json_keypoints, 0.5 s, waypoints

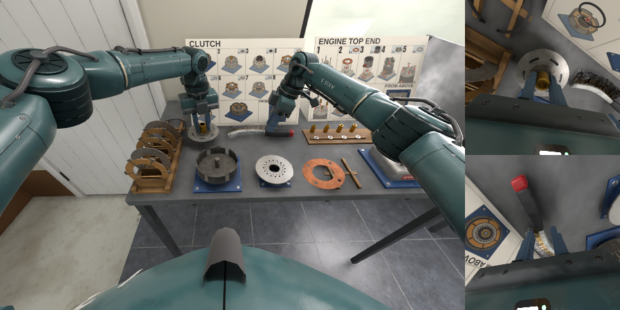R 627 -152 52, 1 29 -96, -99 15 4, 32. L 608 83 61, -1 0 -100, 33 -94 0, 25. Base. Camera 110 -2 434, 70 -2 -72, -3 -100 0
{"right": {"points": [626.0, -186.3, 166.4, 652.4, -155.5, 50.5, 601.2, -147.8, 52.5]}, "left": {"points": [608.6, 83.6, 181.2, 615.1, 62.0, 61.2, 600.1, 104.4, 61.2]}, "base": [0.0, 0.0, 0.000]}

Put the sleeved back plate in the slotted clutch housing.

{"right": {"points": [537.2, -243.6, 170.6, 559.8, -177.3, 71.5, 529.3, -161.5, 81.6]}, "left": {"points": [521.7, 54.9, 225.9, 524.1, 45.2, 105.9, 517.4, 64.2, 105.9]}, "base": [-0.2, -0.2, 0.000]}
